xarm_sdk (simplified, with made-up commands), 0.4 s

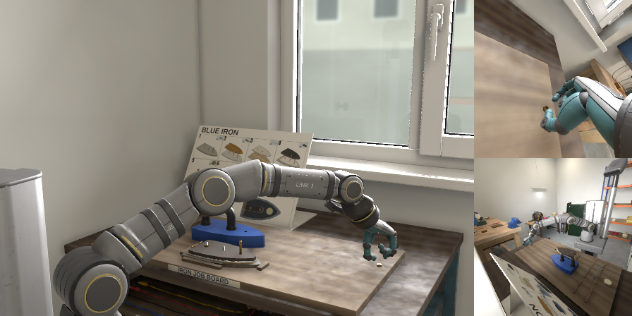R 577 -393 32, 0 0 -100, 70 -72 0, 10, tips 14 24 90, 15 55 91, 5 37 62. Base. Camera -578 -574 498, 89 42 -19, 42 -91 -1
arm.set_servo_cartesian([576.9, -393.0, 31.7, -179.9, -0.1, 44.2])
arm.set_gripper_position(103)
arm.move_thumb(14.0, 23.6, 90.3)
arm.move_index(14.7, 55.4, 91.1)
arm.move_middle(5.0, 36.6, 62.0)
base.move(0.0, 0.0, 0.0)

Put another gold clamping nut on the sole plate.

arm.set_servo_cartesian([576.5, -392.8, 19.6, -179.9, -0.1, 39.5])
arm.set_gripper_position(105)
arm.move_thumb(14.2, 24.2, 91.0)
arm.move_index(14.7, 55.4, 91.0)
arm.move_middle(5.0, 36.8, 61.9)
base.move(-0.1, -0.1, 0.0)
